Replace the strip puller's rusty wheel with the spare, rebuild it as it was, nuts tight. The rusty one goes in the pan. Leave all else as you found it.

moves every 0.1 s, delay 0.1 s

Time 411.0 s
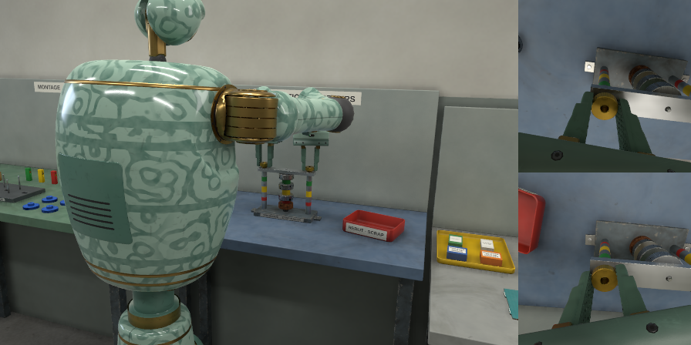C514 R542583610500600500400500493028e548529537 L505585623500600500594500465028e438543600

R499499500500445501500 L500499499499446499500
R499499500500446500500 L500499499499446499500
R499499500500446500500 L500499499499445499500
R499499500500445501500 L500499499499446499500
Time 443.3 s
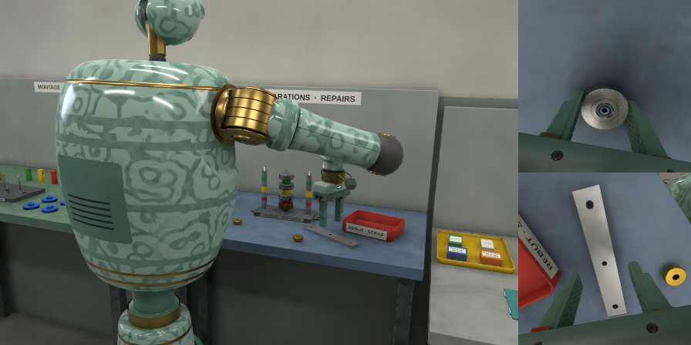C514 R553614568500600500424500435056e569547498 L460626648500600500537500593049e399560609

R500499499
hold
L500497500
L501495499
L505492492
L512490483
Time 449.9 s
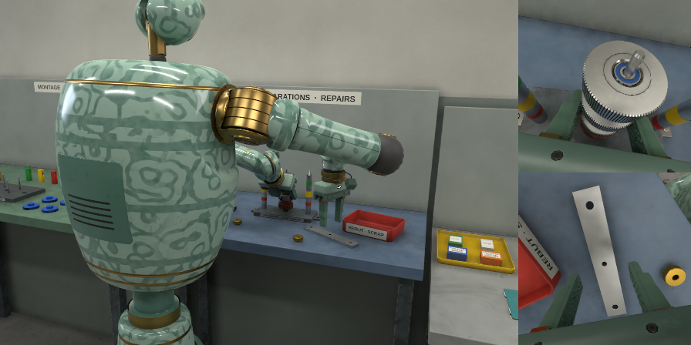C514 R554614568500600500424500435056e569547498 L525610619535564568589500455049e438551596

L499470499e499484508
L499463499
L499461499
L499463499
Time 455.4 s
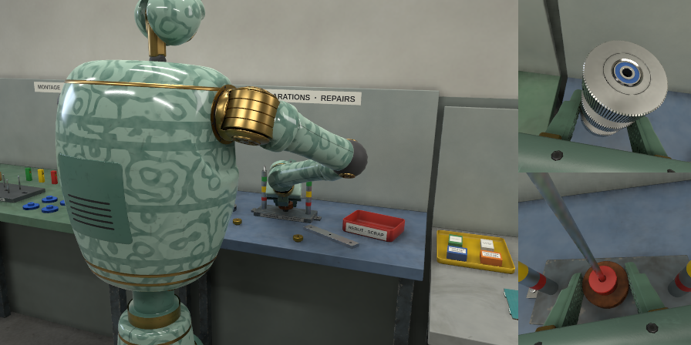C514 R524615619512565575599500485049e555554521 L443577665534565568590500456049e355530609

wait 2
R500491499
R500482499
R500472499
R500467499
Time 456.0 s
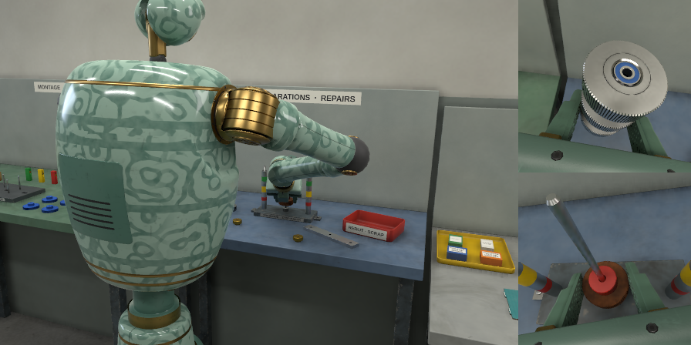C514 R524612619512565575599500485049e556552521 L443577665534565568590500456049e355530609

R500463499
R500463499
R500464499
R499464499
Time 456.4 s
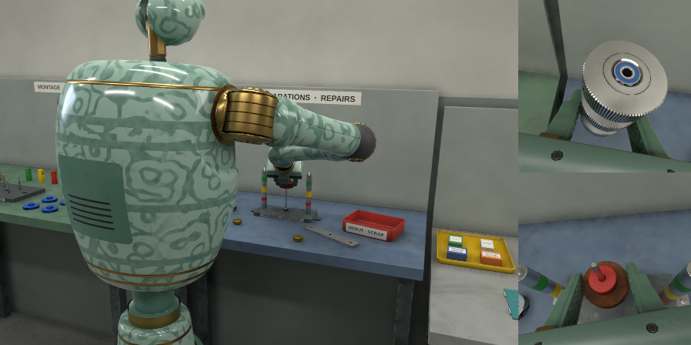C514 R524597619512565575599500485049e559544521 L443577665534565568590500456049e355530609

R500463499
R501463499501501500500
R506466496501502500500
R514468491501503500500
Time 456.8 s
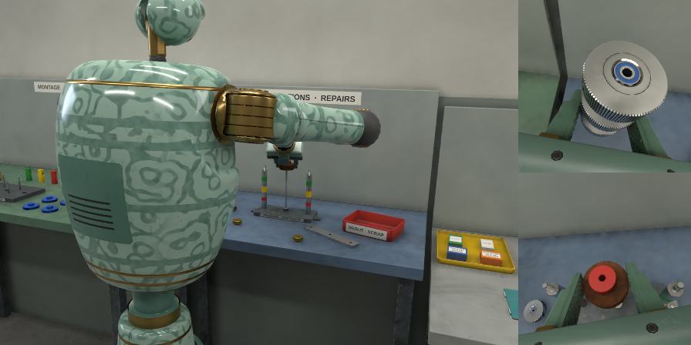C514 R524580619512564576599500484049e561536521 L443577665534565568590500456049e355530609

R527481484500505500500
R539495478500508500500
R545505475500510500500
R546511474500510500500
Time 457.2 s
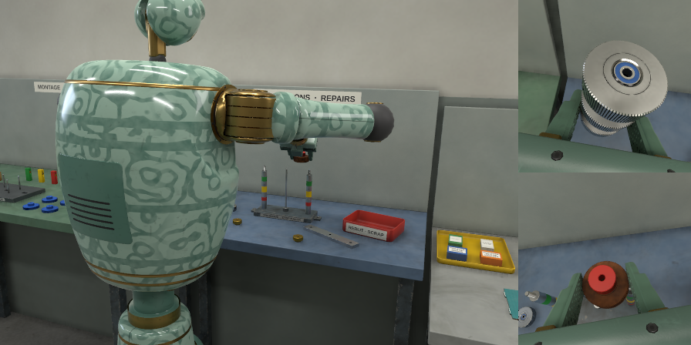C514 R538574612520564574597500474049e567531513 L443577665534565568590500455049e355530609

R546514473500510499500e510503470
R546515473500510499500e509502470
R546514473500510500500e507503471
R546514473500510500500e505503472
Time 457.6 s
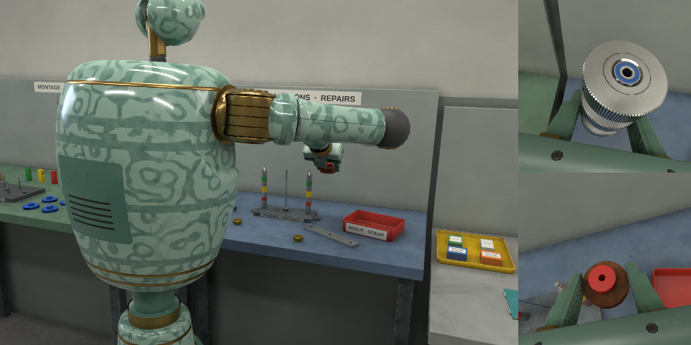C514 R558581601531564570592500460049e572532499 L443577665534565568590500456049e355530609

R546514473500510500500
R545515474500510500500
R542521475500510499500
R539527477500509499500
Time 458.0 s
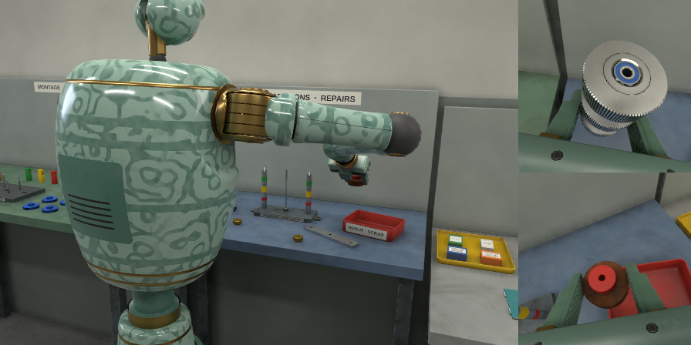C514 R576587591539565565585500448049e573534487 L443577665534565568590500455049e355530609

R530533481500506500500
R520536486500504500500
R510531492
R503521497501501500500
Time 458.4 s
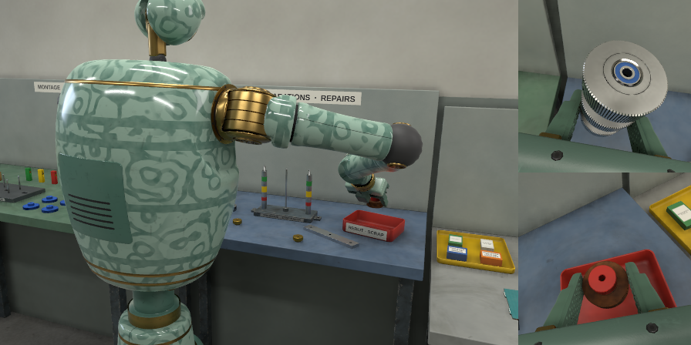C514 R591604583546565561579500439049e573539483 L443577665534565568590500456049e355530609

R499510499
hold
R499498499
hold
R499500499
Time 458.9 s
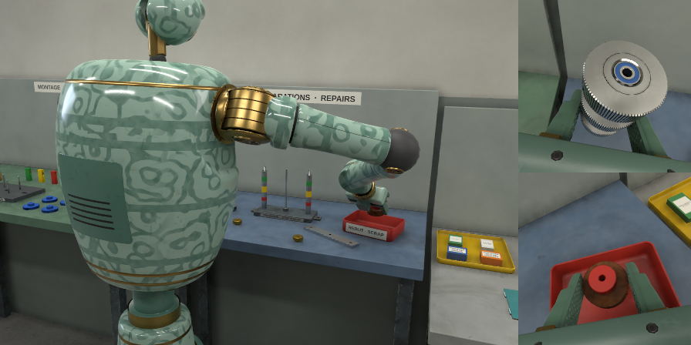C514 R591608583547564561579500439049e572542483 L443577665534565568590500456049e355530609

R498506500
R497514501500500499500
R498522500
R499526499
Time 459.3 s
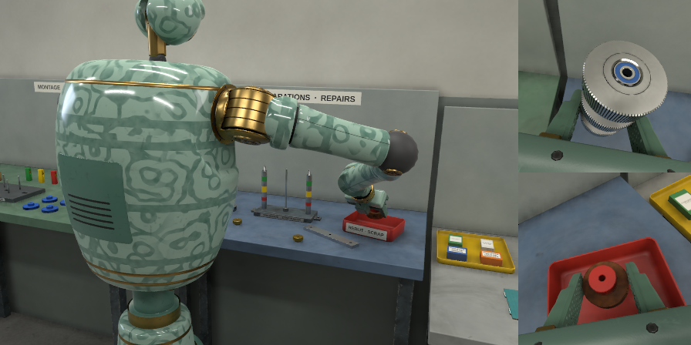C514 R591612583547564561579500439049e572544485 L443577665534565568590500456049e355530609

R499521499
R499512498
R499506498
R500502499
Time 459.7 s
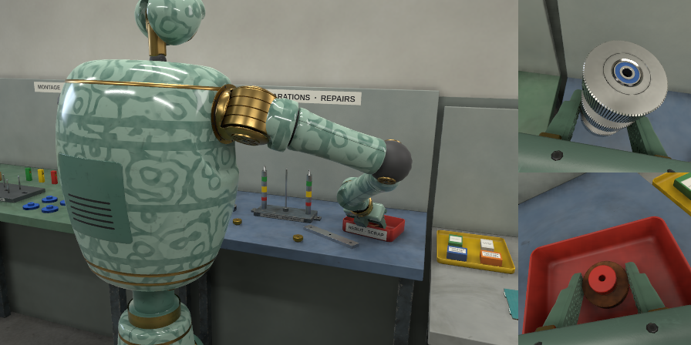C514 R591621583547564561579500439049e570549487 L443577665534565568590500456049e355530609

R500501499
hold
hold
R500500499500500500510
R500499499500500500509
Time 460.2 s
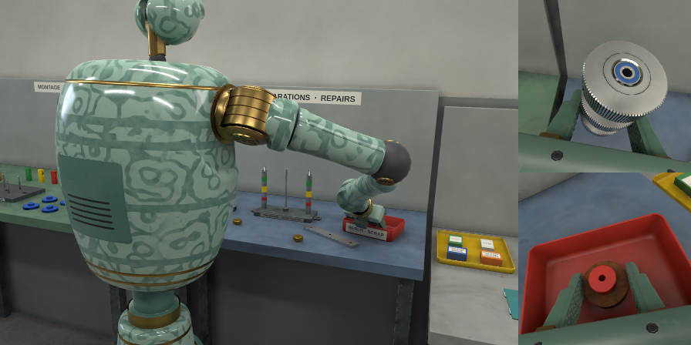C514 R591622583547564561579500439049e570549487 L443577665534565568590500456049e355530609

R500497499
R500494499
R500488499
R500481499
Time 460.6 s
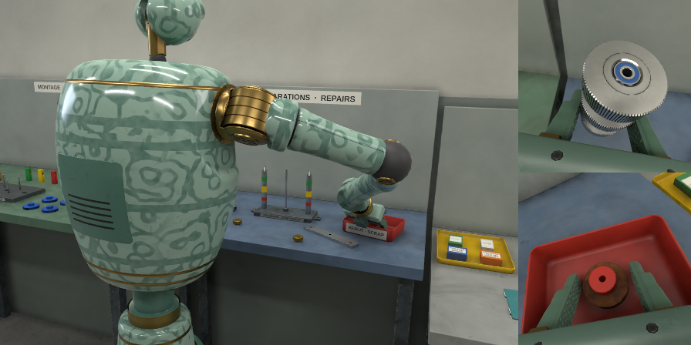C514 R591621583547564561579500439058e570549487 L443577665534565568590500456049e355530609

R499477499e505486497
R498476500
R490482504500499500500
R479489508500498500514
